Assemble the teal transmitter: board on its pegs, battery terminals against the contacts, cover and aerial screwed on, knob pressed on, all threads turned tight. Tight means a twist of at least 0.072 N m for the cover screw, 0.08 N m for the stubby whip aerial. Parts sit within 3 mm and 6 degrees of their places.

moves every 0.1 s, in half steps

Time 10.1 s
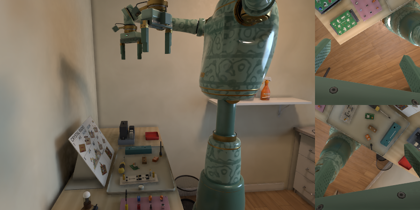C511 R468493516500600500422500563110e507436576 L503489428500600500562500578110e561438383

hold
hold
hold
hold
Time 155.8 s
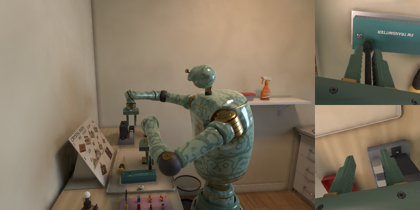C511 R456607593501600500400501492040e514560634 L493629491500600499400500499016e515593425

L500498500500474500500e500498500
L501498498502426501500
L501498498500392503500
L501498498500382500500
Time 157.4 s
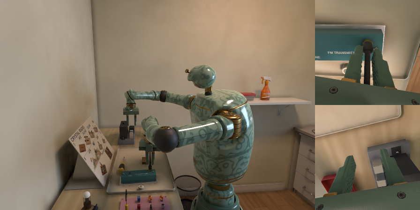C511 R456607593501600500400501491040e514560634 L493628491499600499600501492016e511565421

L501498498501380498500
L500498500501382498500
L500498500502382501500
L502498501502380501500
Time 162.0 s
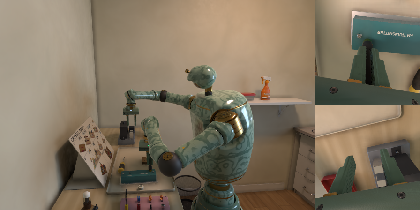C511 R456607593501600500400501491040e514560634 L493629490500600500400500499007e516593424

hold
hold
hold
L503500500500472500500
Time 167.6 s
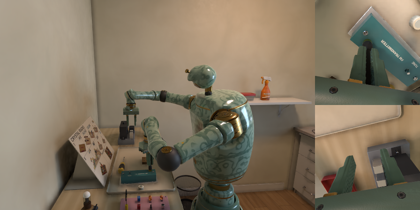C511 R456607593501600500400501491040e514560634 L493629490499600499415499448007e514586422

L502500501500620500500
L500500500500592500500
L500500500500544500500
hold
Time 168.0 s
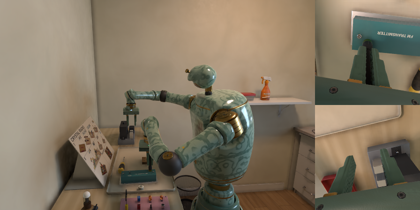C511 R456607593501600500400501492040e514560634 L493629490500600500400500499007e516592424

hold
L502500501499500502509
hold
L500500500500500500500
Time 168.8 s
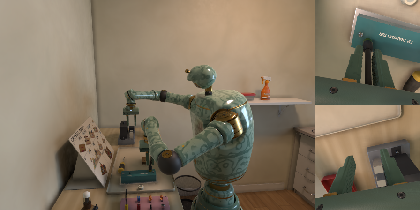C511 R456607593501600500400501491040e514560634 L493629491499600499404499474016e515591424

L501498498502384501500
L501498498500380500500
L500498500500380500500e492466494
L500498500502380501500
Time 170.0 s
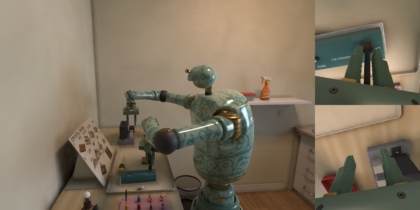C511 R456607593501600500400501492040e514560634 L493629490499600499598501481016e511568421

L500498500502382501500
L500500500502380501500
L502498501500380500500e498472503
L502498501500380500500
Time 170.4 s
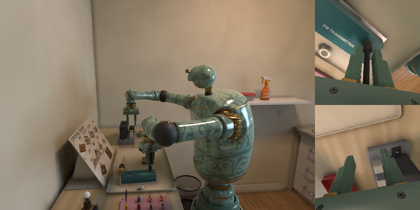C511 R456607593501600500400501491040e514560634 L493629490499600499583501556016e511561422

L501500498502380501500
L501498498502382501500
L503498500503382500500
L502498501501380498500
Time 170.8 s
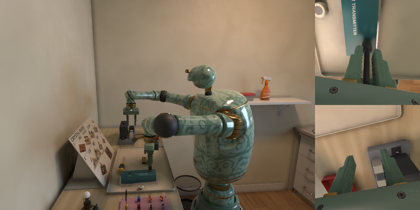C511 R456607593501600500400501491040e514560634 L493629490499600500508500600016e511554423

L502500501500380500500
L500500500500388500493
L501498498502430501500
hold
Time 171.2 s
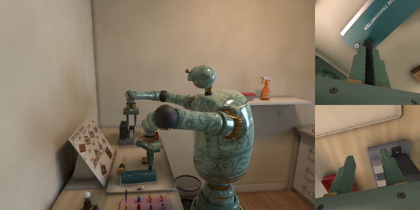C511 R456607593501600500400501491040e514560634 L493629490499600500437500578008e511547426

L500498500500498500497
hold
hold
L501498498500508500500
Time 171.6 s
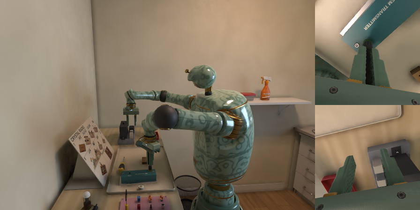C511 R456607593501600500400501491040e514560634 L493629490499600500438500578007e511547426

L501500498500550500497
L500500500500594500500
L500500500500616500500e498542489
L500500500498620499500
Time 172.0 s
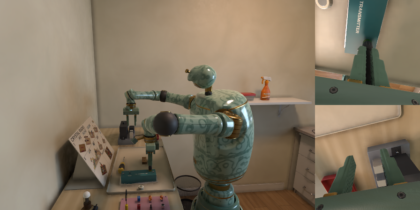C511 R456607593501600500400501491040e514560634 L493629490499600500490500600007e511552424

L500500500498620499500
L502500501500620500500
L502500501500620500500
L502500501498618499500
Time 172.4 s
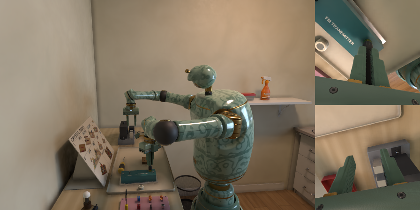C511 R456607593501600500400501491040e514560634 L493629490499600500579501561007e511560422

L502500501498618499500
L500500500500620500500e502540494
L500500500500620500500
L500500500500620500500
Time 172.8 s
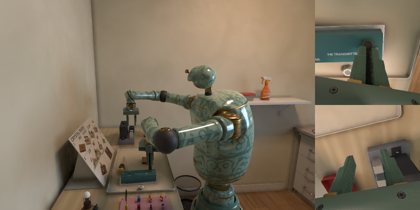C511 R456607593501600500400501491040e514560634 L493629490500600500597500476007e511567421

L502500501499620502500
L502500501499620502500
L502500501500620500500
L502500501500618500500e506540502
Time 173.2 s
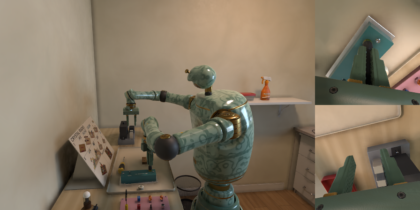C511 R456607593501600500400501491040e514560634 L493629490500600500542500409007e512574421

L502500501499618502500
L502500501499620502500
L502500501500620500500
L502500501500620500500
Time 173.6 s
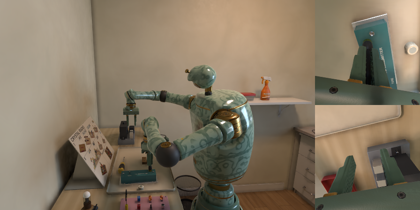C511 R456607593501600500400501492040e514560634 L493629490500600499456499410007e513582422

L502500501500620500500e507540508
L502500501500620500500
L502500501500620500500
L502500501500610500500
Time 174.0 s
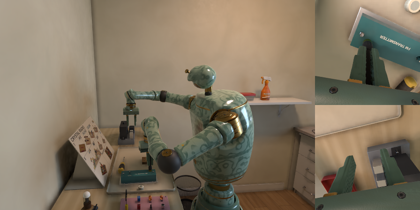C511 R456607593501600500400501491040e514560634 L493629490500600499402499479007e515589423

L500500500500568500500
L500500500500526500500
hold
hold
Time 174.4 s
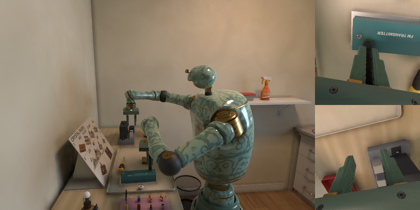C511 R456607593501600500400501491040e514560634 L493629490500600500400500499007e515592424

L502500501499498502519
hold
L500500500500500500500
hold
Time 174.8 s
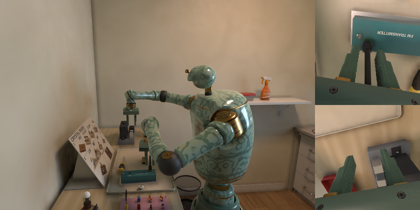C511 R456607593501600500400501492040e514560634 L493629490499600500400499499026e515592424

L501500498500492500500
L502502501500454500500e500494497
L502504501500412500500
L500504500500394500500
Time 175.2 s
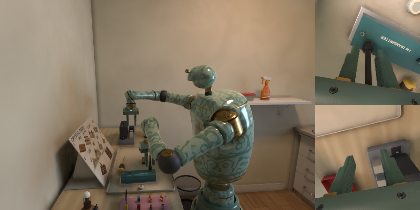C511 R456607593501600500400501492040e514560634 L493630490500600499410499456026e515590423

L501504498502390501500e496474492
L501504498502390501500
L503504500500390500500
L500504500500390500500
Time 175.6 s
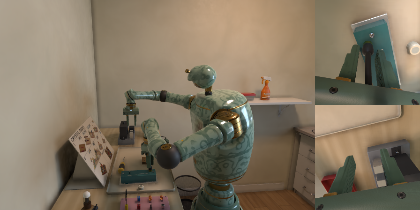C511 R456607593501600500400501492040e514560634 L493631490500600500461499408026e514583422

L500504500500390500500e495478496
L502502501502390501500
L502500501502390501500
L500498500500390500500
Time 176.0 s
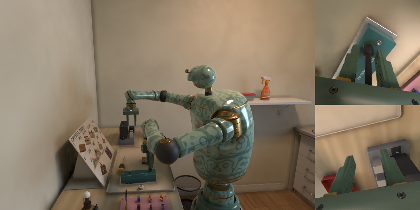C511 R456607593501600500400501491040e514560634 L493632491499600500542500409026e513578421

L501498498500388500500
L503500500500390500500
L503500500500390500500e497478500
L502498501500390500500
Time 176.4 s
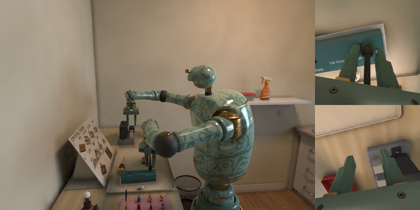C511 R456607593501600500400501492040e514560634 L493632490499600499598501480026e512571421

L500498500502390501500
L500498500502390501500
L500498500500390500500
L502498501500390500500
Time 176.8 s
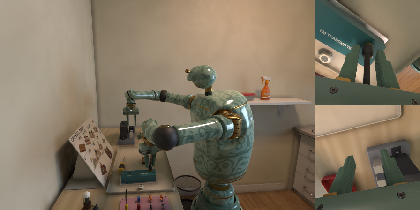C511 R456607593501600500400501492040e514560634 L493632490499600499581501559026e511565422

L502498501502390501500
L503500500502390501500
L501500498503396500500
L500506500501434498500
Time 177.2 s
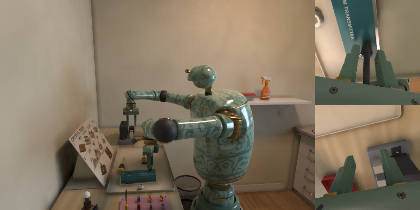C511 R456607593501600500400501491040e514560634 L493632490499600500518500598026e511558423

L500512500500476500493e499510502
L502510501
L503508500500502500493
hold
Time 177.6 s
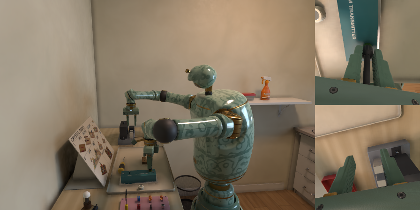C511 R456607593501600500400501491040e514560634 L493633490499600499513502599017e510559424

L503508502503502500493
hold
L503508502503508500500
L503508502501548498500
L503508502501590498500
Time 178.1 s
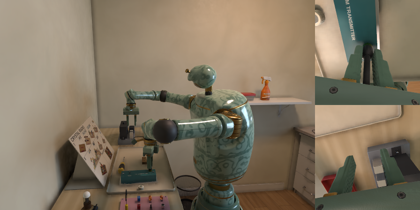C511 R456607593501600500400501491040e514560634 L493633490499600498527502596017e510560423

L503508502501608498500
L503508500501612498500
L503508500500614497500
L503508500500612497500
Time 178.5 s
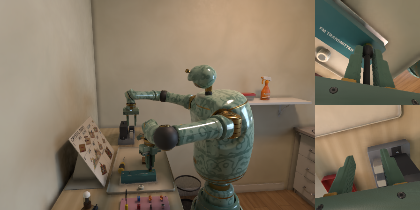C511 R456607593501600500400501492040e514560634 L493633490498600500588502547016e511565422

L503508500500612497500
L501508498497614498500e503540500
L500508500497614498500
L501508498498612499500
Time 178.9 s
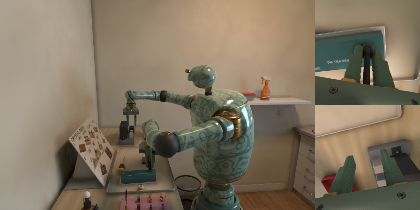C511 R456607593501600500400501492040e514560634 L493633491499600500594501466016e512572421

L501508498498612499500
L498508499497614500500
L498508499497614500500
L498508499497612500500
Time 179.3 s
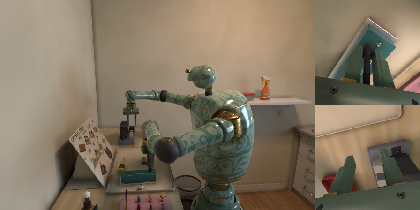C511 R456607593500600500400500491040e514560634 L493633491500600500548500412016e513578421

L498508499499614502500e506538505
L498508499499614502500e509542504
L498508499500614503500
L497508500499612504500
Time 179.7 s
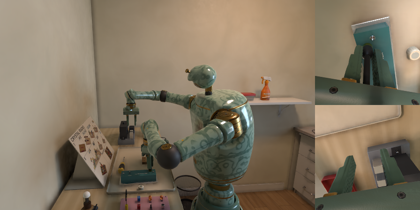C511 R456607593500600500400500491040e514560634 L493633490501600500458500409016e514584422

L499508502499612504500
L500508500498614503500
L501508498498614503500e510540507
L501508498499608502500e511540508
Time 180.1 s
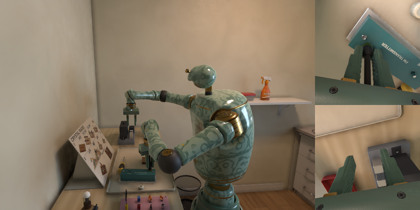C511 R456607593500600500400500491040e514560634 L493633491499600500405499468017e515590423

L501508498500570500504e509528504
hold
hold
L501508498498504499500
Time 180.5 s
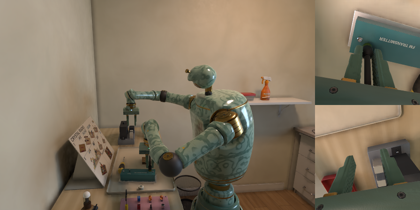C511 R456607593501600500400501491040e514560634 L493633491499600500400499497016e516593424

hold
hold
L502508497500502500510
hold
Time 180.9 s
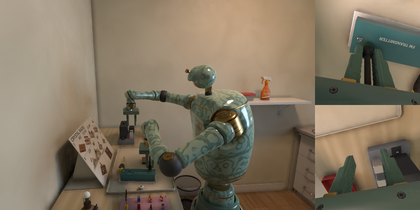C511 R456607593501600500400501491040e514560634 L493633491499600500400499498026e516593424

hold
hold
L503492500
L503464500
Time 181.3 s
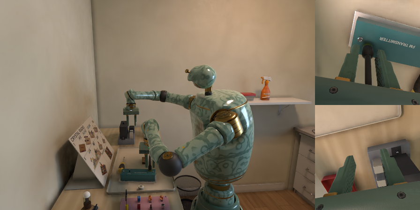C511 R456607593501600500400501491040e514560634 L493632491499600500400499498026e516592424

L501430498
L501404498
L500400497500488500500
L497410490500464500500
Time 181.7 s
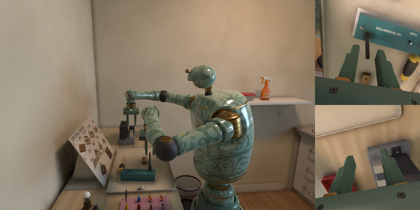C511 R456607593501600500400501491040e514560634 L493612490499600500400498492026e512576422

L493436482501438498500
L489470477501416498500
L489494474500402500514
L489502472500398500500e514474478
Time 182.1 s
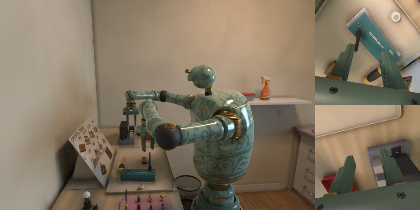C511 R456607593501600500400501491040e514560634 L491606486499600500420499441041e513563418

L489504472500398500500
L490506473500398500500
L489512472502398501500
L487522473502398501500
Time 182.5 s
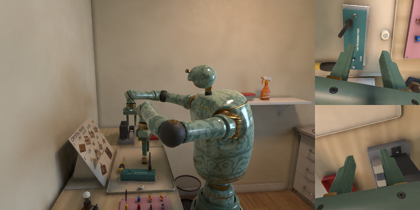C511 R456607593501600500400501492040e514560634 L488609479499600500494500400040e516558413

L489532472500398500500
L489542472500398500500
L490550473500398500500
L490556473499398502500
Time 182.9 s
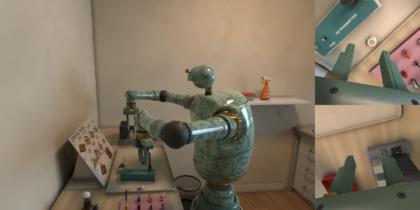C511 R456607593501600500400501491040e514560634 L485618473500600500565500424040e519558410

L489560472499398502500
L489562472502398501500
L489558474502404501500
L489552477500412500500
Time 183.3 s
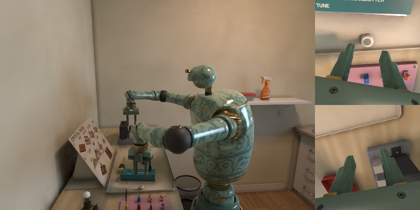C511 R456607593501600500400501491040e514560634 L483630468499600500598501480040e520561408

L495536484500436500500
L499516492499470502500
hold
hold
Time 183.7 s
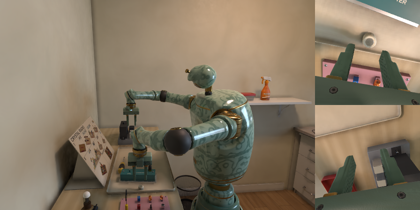C511 R456607593501600500400501492040e514560634 L482635465499600499600501509040e521562407

hold
L502514501
L503530502
L505542504
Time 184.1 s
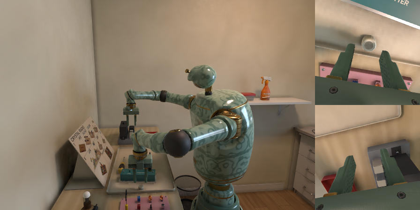C511 R456607593501600500400501492040e514560634 L482639466499600499600501509040e520564408

L504544505
L503540502
L502530501
L500514500
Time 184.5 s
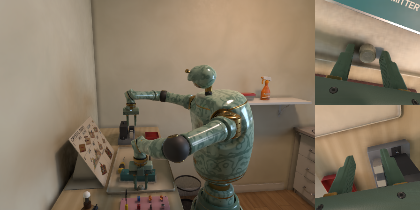C511 R456607593501600500400501491040e514560634 L483647466499600499600501509040e520570409

L500504500
hold
L503498500502500501493
hold
hold
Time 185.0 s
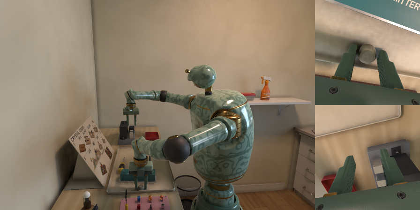C511 R456607593501600500400501491040e514560634 L483647466499600500600501509033e520570408

L500500500500500500493
hold
L500498500500500500493
hold
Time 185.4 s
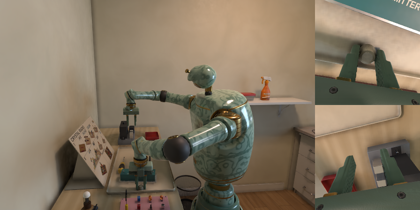C511 R456607593501600500400501491040e514560634 L483648466499600500600501509025e520570408

hold
L502500501
L502500501500500500493
L503500500500500500504
hold
hold
L500498500
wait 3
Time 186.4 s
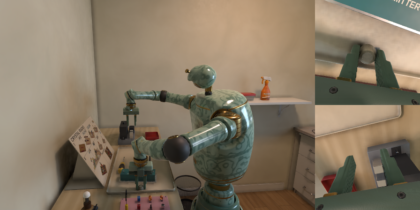C511 R456607593501600500400501491040e514560634 L483647466499600500600501509025e520570408

L500478500
L498456503
L490436517
L479426532498502499500
